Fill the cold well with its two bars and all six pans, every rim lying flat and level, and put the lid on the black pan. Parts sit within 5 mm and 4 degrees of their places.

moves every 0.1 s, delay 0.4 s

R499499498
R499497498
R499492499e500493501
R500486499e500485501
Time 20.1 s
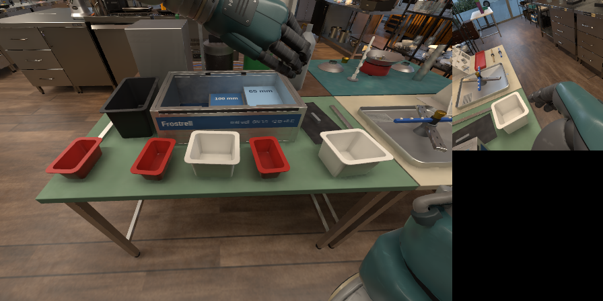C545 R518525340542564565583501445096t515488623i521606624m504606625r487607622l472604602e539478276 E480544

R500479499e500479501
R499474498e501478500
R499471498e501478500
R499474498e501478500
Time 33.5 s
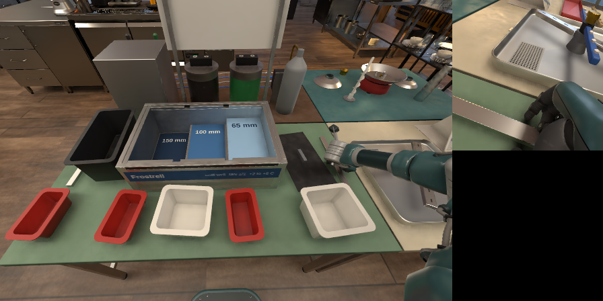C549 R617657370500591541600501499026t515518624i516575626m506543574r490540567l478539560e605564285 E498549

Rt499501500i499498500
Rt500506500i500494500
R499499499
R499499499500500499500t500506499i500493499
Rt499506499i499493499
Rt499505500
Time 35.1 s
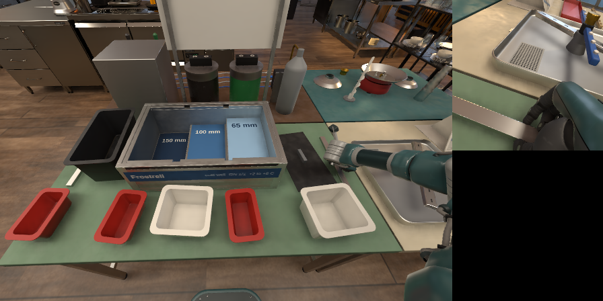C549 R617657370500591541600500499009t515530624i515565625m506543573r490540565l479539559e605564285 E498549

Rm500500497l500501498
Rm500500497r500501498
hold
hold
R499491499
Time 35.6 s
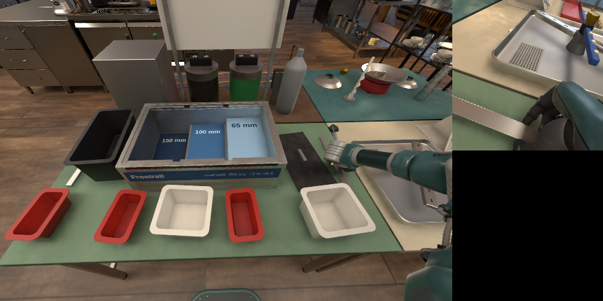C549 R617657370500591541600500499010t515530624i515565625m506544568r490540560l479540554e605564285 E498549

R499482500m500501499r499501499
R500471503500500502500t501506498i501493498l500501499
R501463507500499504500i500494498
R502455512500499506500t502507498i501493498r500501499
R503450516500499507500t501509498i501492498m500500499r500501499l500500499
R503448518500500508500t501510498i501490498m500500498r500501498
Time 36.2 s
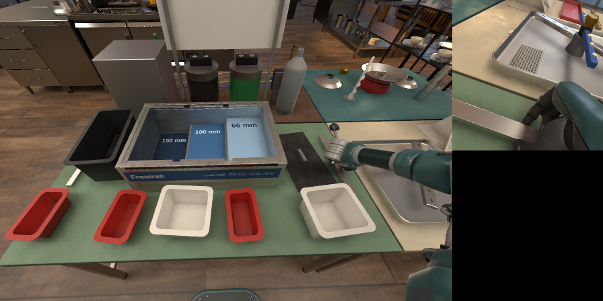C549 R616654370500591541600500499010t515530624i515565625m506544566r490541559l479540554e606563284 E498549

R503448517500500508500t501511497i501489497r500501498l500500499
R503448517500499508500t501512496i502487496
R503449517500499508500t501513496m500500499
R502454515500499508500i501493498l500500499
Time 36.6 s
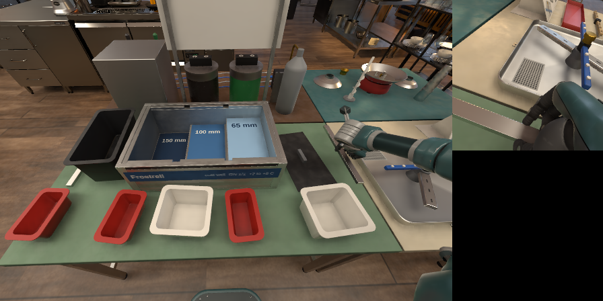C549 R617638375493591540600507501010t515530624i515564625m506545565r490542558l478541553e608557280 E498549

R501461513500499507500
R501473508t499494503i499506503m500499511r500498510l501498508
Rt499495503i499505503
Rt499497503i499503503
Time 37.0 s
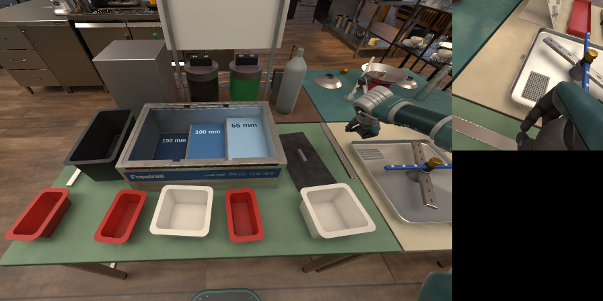C549 R619617382483590540598518502000t516540621i517554622m506545563r490543556l478541552e608551280 E498549

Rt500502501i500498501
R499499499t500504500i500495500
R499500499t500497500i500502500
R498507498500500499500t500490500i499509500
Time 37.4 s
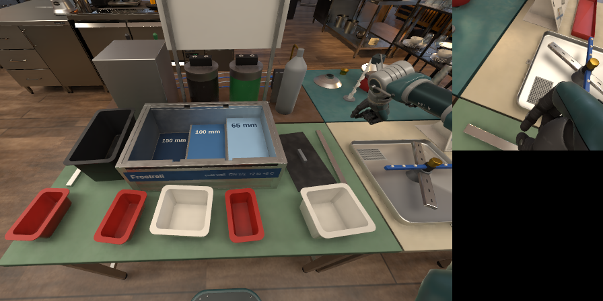C549 R619606386476589540597524503000t515537623i516558625m507543571r490540564l479539557e607548282 E498549

R497516496500500497500t500484500i499516500
R496529495500501495500t500483500i499517500
R495539495501501494500
R494548495500501493500t500494500
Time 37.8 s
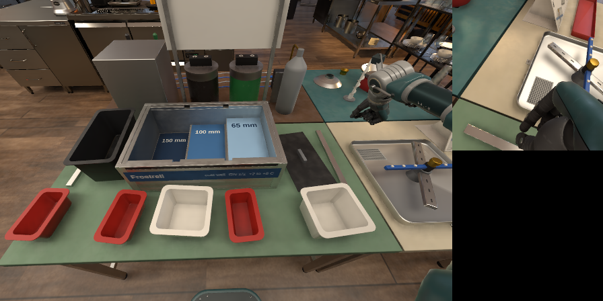C549 R619606386477589540597524503000t515538624i516555626m506544574r490541566l479539559e607548282 E498549

R494551494500501492500
R493553494500501491500
R493552494501500491500
R494548494501500492500
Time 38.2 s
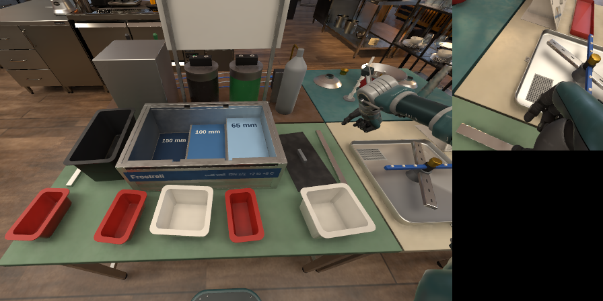C549 R618617385482590540598519502024t515520624i515574626m506544574r490541566l479539559e607551283 E498549

R495542494501501494500
R496532495500501495500e487515511
R497521497500501496500
R498509498
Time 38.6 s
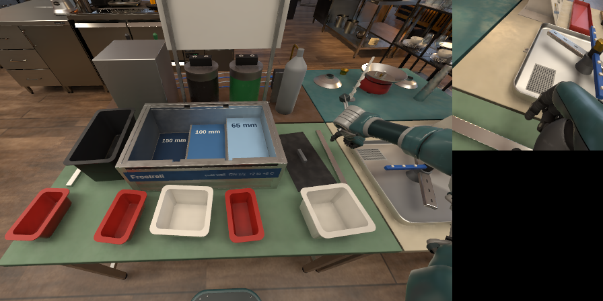C549 R616639384493591540600508501027t515518624i515576626m506544574r490541566l479539559e603559287 E498549

R498503498
hold
hold
hold
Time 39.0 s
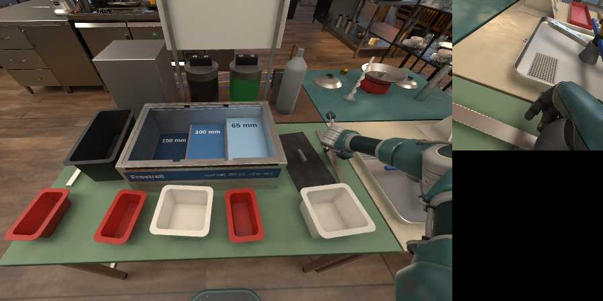C549 R616653382500591541600500499027t515518624i515576626m506544574r490541566l479539559e599566291 E498549

R499500499
R499502499
R498503499
R498504498
R498504498
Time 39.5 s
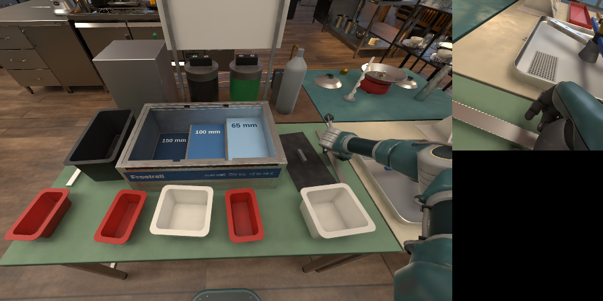C549 R615654382500591541600500499027t515518624i515576626m506544574r490541566l479539559e599566292 E498549

R499504498
R499504499
R499504499
R499504499
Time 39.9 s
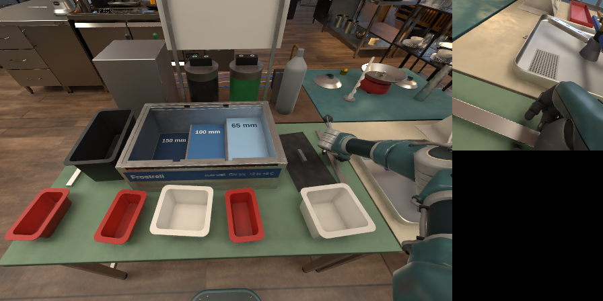C549 R615656382500591541600500499027t515518624i515576626m506544574r490541566l479539559e598567292 E498549

R499499499
hold
hold
hold
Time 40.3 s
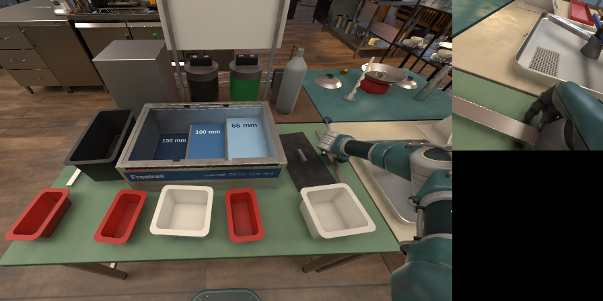C549 R615658382500591541600500499026t515518624i515576626m506544574r490541566l479539559e597568292 E498549

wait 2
Rt499503500i500496500
Rt500505500i500494500
R499498499i500494500
Rt500505500i500493500
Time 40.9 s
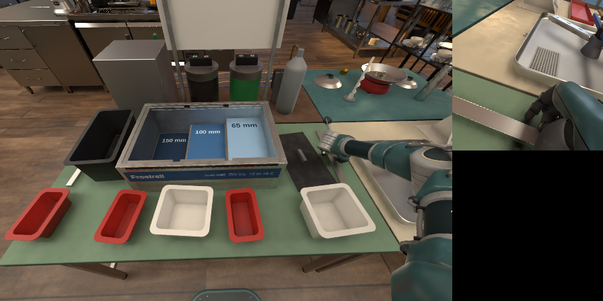C549 R615657382500591541600500499026t515518624i515576626m506544574r490541566l479539559e597568292 E498549

Rt500504500i500493500
Rt499504500i500493500
Rt500504500i501493500
Rt500504500i500499499
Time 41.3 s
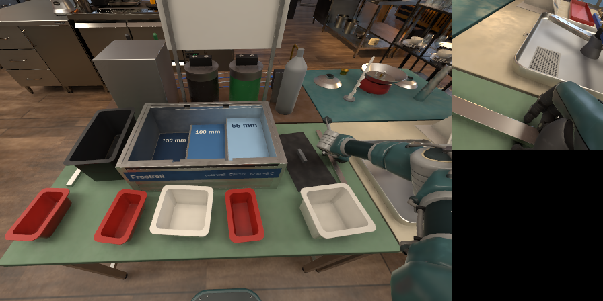C549 R615657382500591541600500499019t515523624i515570626m506544574r490541566l479539559e597568292 E498549

Rt500501500i500498499
Rt500505499i501492498r500500499
Rt501510497i502486496m500500497r500500497l500500497
Rt501514496i502484495l501500497
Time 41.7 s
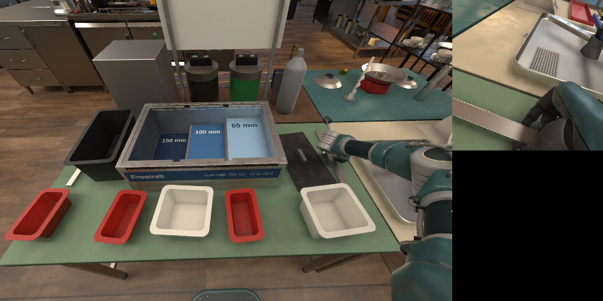C549 R615657382500591541600500499012t515527625i515563626m506544574r490541566l479539559e597568292 E498549

Rm500500497r500500497
Rm500500497r500500497l501501498
Rm500500497l500500498
Rm500500497r500500497l500500498
Rm500500497r500500497l500500498
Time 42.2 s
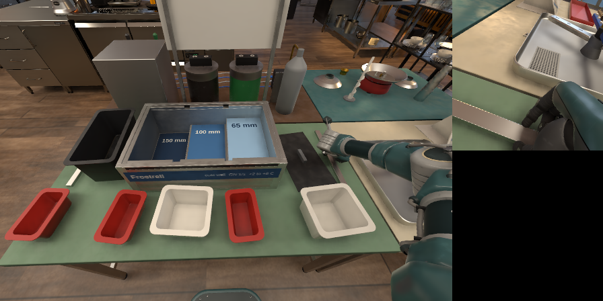C549 R615657382500591541600500499010t515527624i515561625m507544572r490541564l479539557e597568292 E498549

hold
Rm500500497r500501497l500501498
hold
R499495498m500500497l500501498
R499488498
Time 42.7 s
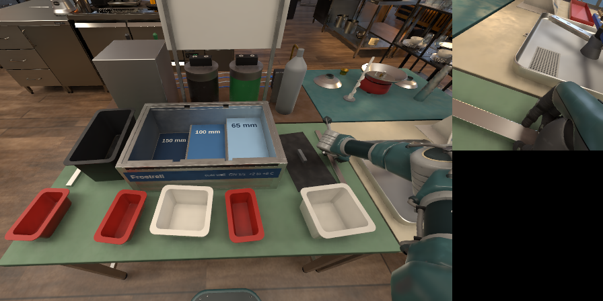C549 R615657382500591541600500499010t515528624i515561625m507544567r490540560l479540554e597568292 E498549

R500477499500500501500i502486496m500501498r500501499l500501499
R501468501500500503500
R503460502500499505500
R505453503500499506500
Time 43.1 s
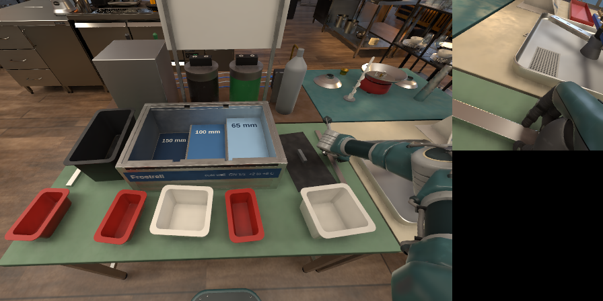C549 R615657382500591541600500499010t515528624i515561625m507544564r490541557l478541552e598568292 E498549

R505449504500499507500
R505448505500499508500
R505448504500499509500
R506447504500499509500
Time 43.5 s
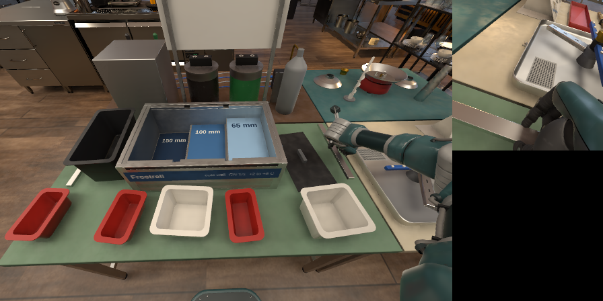C549 R616644382496591541600505500011t515528624i515561626m507545562r490542556l478542551e601562289 E498549

R505450504500499508500
R504455504500499507500
R503465503500500505500
R502474502500500504500
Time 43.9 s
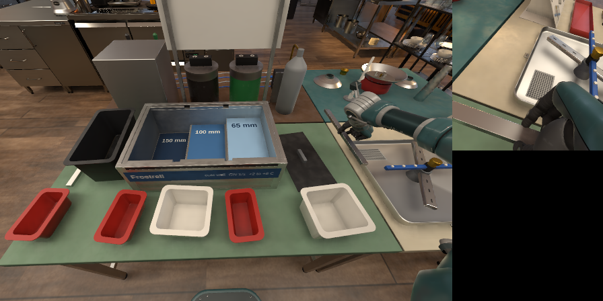C549 R618623385485590540599516501011t515528624i515561626m507545562r490542556l478542551e606555284 E498549

R500484501
R500492499
hold
hold
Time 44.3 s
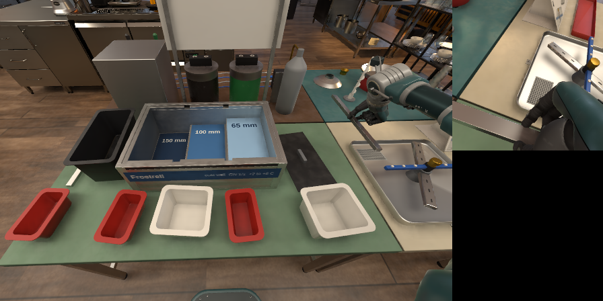C549 R620606387477589540597524502011t515528624i515561626m507545562r490542556l478542551e607550282 E498549

Rt502514496r499501499
hold
B500504500
B500512500
B500522500
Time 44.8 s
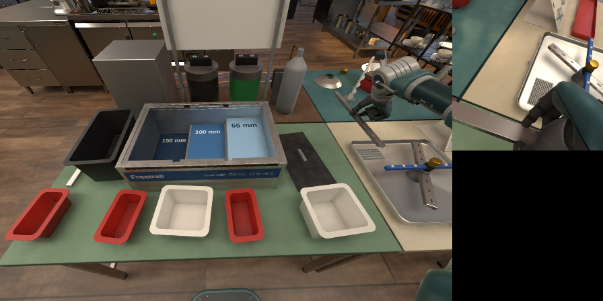C549 R620604387476588540597526503011t515528624i515561626m507545562r490542556l478542551e607549282 E498549

B500532500
B499540500
B499548500
B499555499
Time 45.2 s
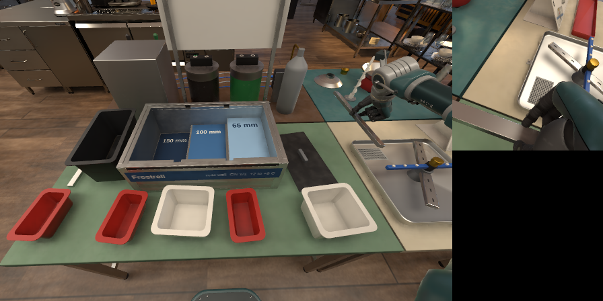C549 R619604387475588540597526503010t515528624i515562626m507545562r490543556l478542551e607549282 E498549

B500561499
B500566499
B500570500
B499573500
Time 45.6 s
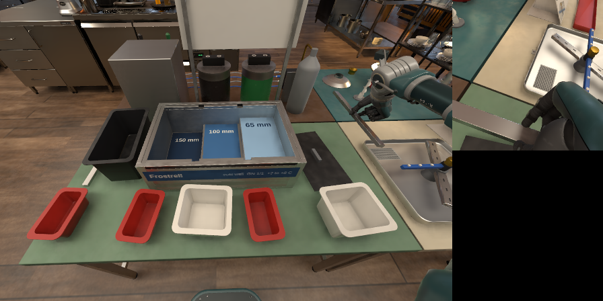C549 R619604387476588540597526503010t515528624i515562626m507545562r490543556l478542551e609548282 E498549

B499575499
B499576499
B499576499
B499574500
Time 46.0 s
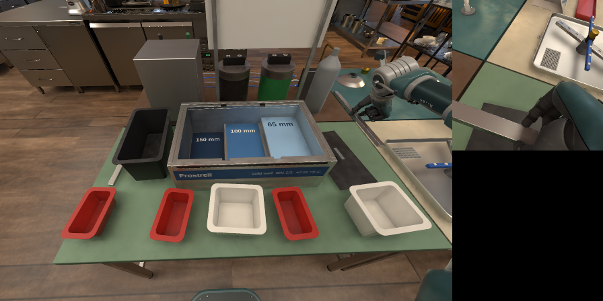C549 R620604387476588540597526503010t515528624i515562626m507545562r490543556l478542551e610548282 E498549

B500571500
B500567500
B500563499
B499557499
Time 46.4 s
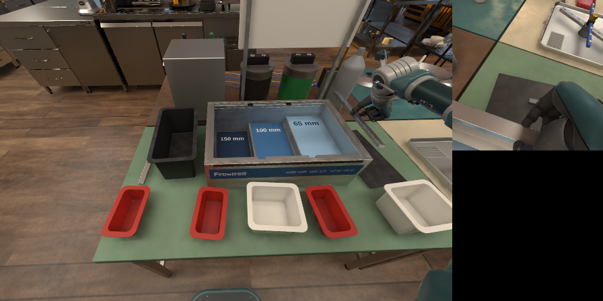C549 R620604387476588540597526503010t515528624i515562626m507545562r490543556l478542551e611549282 E498549

B499550499
B499542500
B500534500
B500525500
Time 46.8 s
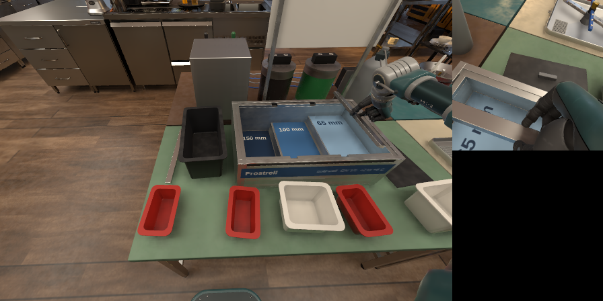C549 R620604387476588540597526503010t515528624i515562626m507545562r490543556l478542551e610549282 E498549

B500515500
B500506500
Rt503513496
hold
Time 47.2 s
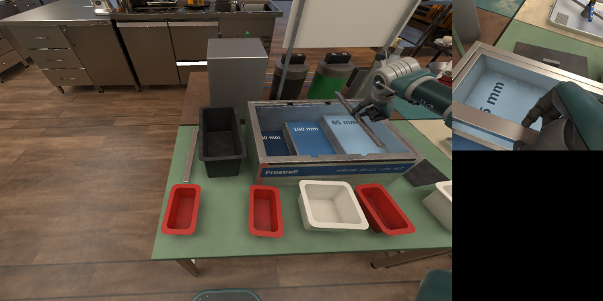C549 R621604387476588540597525502010t515528624i515562626m507545562r490543556l478542551e609549282 E498549

hold
R496497499
hold
hold
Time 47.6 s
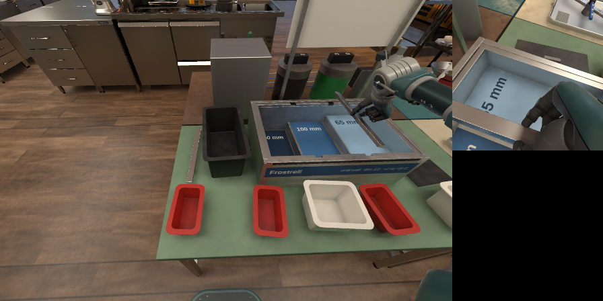C549 R621604387475588540597526502010t515528624i515562626m507545562r490543556l478542551e607549282 E498549

hold
hold
R497506498500499500500
R495514499501498500500
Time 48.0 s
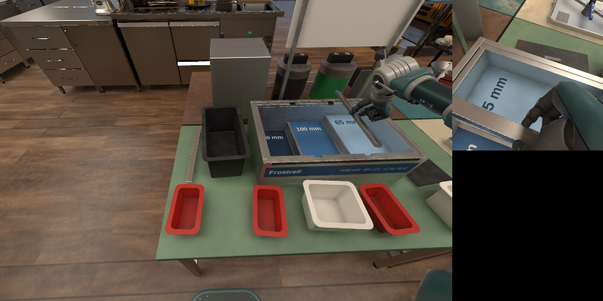C549 R620604387476588540597526503010t516528624i515562626m507545562r490543556l478542551e607549282 E498549

R494519499501498499500t500513497
R495517499500498499500
R496509498
R498503498500499500500
